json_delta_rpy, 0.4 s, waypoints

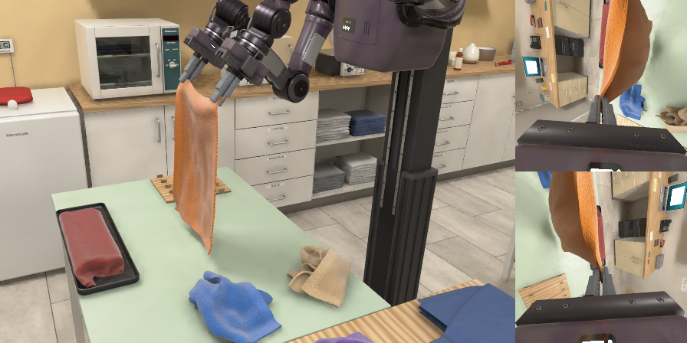R 582 -107 1220, 62 -1 -79, 79 -1 62, 4. L 584 109 1220, 61 -1 -79, -79 1 -61, 3. Base. Camera 993 1099 1482, -43 -82 -38, -89 45 2

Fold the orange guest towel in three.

{"right": {"position": {"x": -34.4, "y": 1.9, "z": -58.5}, "rotation": {"roll": -0.3, "pitch": 2.5, "yaw": 0.0}}, "left": {"position": {"x": -35.0, "y": -1.8, "z": -57.9}, "rotation": {"roll": 0.2, "pitch": 2.7, "yaw": 0.0}}, "base": {"forward": 0.1, "left": 0.0, "turn_left": 0.0}}
